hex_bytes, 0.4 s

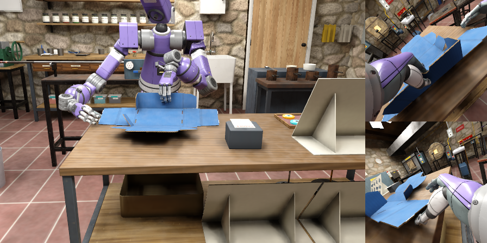R -383 387 1339, 91 41 -4, 6 -22 -97, 90, tips 15 -5 124, 21 99 125, 4 99 125, -12 100 122. L -85 324 1427, 0 100 -2, 20 2 98, 0, tips 16 -41 124, 22 -54 125, 5 -51 126, -11 -48 121. Base. Camera 416, 0 29 96, 100 -1 0

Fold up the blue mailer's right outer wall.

8D888794F7D98868F90F28008008008008008008008008008008008008298C38F87DB809858FFF800800800800800800800800800800800800800800800
